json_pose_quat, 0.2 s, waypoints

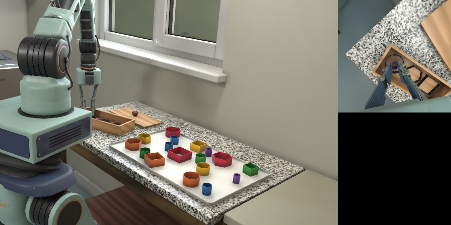R 501 243 48, -1 0 -100, 73 -68 -1, 20. Base. Camera -702 -750 557, 85 43 -31, 47 -88 6
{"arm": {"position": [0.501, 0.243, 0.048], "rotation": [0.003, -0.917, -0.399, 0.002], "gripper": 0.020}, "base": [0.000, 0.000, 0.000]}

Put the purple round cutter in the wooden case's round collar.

{"arm": {"position": [0.501, 0.242, 0.045], "rotation": [0.003, -0.917, -0.400, 0.001], "gripper": 0.014}}
